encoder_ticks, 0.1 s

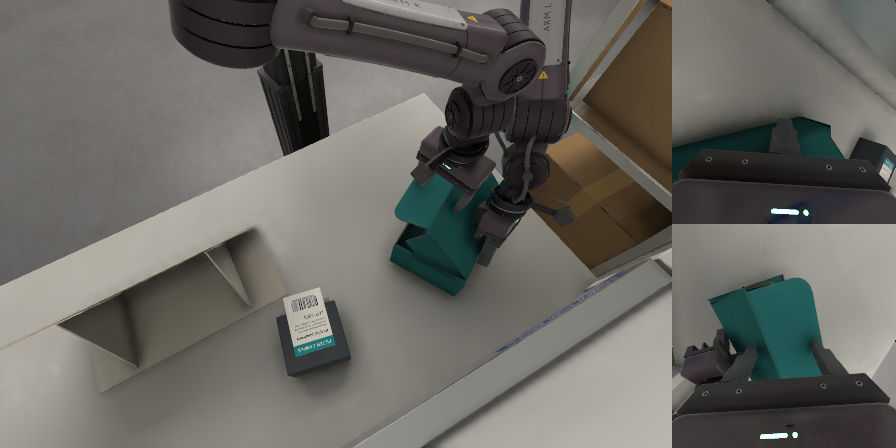R joints 92 14 -112 80 -69 7 59, 505 -53 187, -3 0 -100, -99 -13 3, 79. L joints 75 2 -124 47 -25 9 -22, 642 -31 75, 30 -38 -88, 11 -90 42, 0. Torso joints 931. Base. Camera 665 -385 734, -38 23 -90, 62 79 -6
3094,2210,771,2962,1258,2122,2725,79,2905,2074,635,2578,1768,2149,1797,0,931,0,0,2048

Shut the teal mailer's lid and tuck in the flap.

3098,2207,764,2964,1262,2126,2684,78,2907,2090,647,2604,1760,2116,1822,0,931,0,0,2048
